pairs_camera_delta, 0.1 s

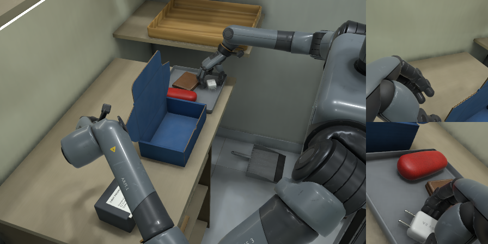R 120 -164 1420, 6 82 58, -99 12 -7, 46, tips 17 16 124, 26 78 125, 6 78 124, -13 40 67. L -201 20 917, 47 8 88, 83 30 -47, 28, tips 17 -24 124, 26 -69 125, 6 -69 124, -15 -70 121. Base. Camera 880, -4 -73 -68

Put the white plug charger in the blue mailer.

R: position x=+1 y=+1 z=+1 rotation rx=-0.1 ry=+0.2 rz=-0.1 grip=-8 thumb thumb_x=+0 thumb_y=+5 thumb_z=+0 index index_x=+0 index_y=-5 index_z=+0 middle middle_x=+0 middle_y=-4 middle_z=+0 ring ring_x=+0 ring_y=+0 ring_z=+0 | L: position x=+0 y=+0 z=+1 grip=-1 thumb thumb_x=+0 thumb_y=+0 thumb_z=+0 index index_x=+0 index_y=+0 index_z=+0 middle middle_x=+0 middle_y=+1 middle_z=-1 ring ring_x=+0 ring_y=+0 ring_z=+0
